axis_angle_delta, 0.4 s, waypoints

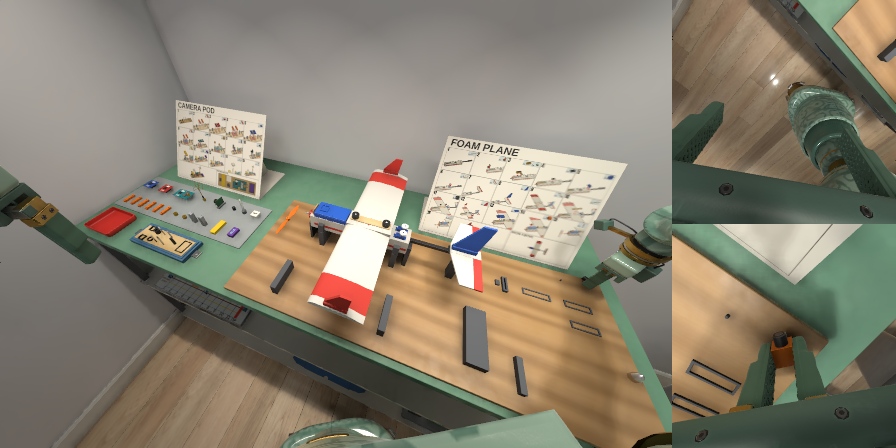R 351 -716 36, 1 0 -100, 32 -95 1, 18. L 365 341 330, 0 0 -100, 0 -100 0, 110. Base. Head -8 46. Camera 150 -11 563, 69 -10 -72, -14 -99 0

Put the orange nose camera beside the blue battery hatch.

right position: 3.6 11.8 9.8; rotation: 0.02 0.02 1.00 13.9; gripper: 0.0
left position: 0.0 0.0 0.0
base: 0.0 0.0 0.0
